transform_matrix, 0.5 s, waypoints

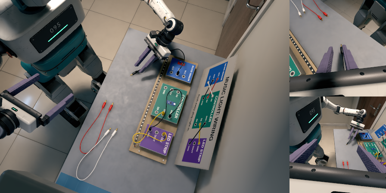R 315 -170 357, -15 86 -49, 99 15 -4, 128. L 391 193 66, -21 -66 -72, -96 29 1, 30. Camera 732 -214 1071, -21 28 -94, 78 63 2
right matrix: -0.043 0.987 -0.154 0.315 0.491 0.155 0.857 -0.170 0.870 -0.039 -0.491 0.357; gripper: 0.128
left matrix: -0.200 -0.958 -0.205 0.391 -0.694 0.287 -0.661 0.193 0.692 0.010 -0.722 0.066; gripper: 0.030

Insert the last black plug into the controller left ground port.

right matrix: -0.043 0.987 -0.154 0.315 0.491 0.155 0.857 -0.169 0.870 -0.039 -0.491 0.357
left matrix: -0.204 -0.957 -0.208 0.375 -0.692 0.292 -0.661 0.190 0.692 0.009 -0.721 0.052
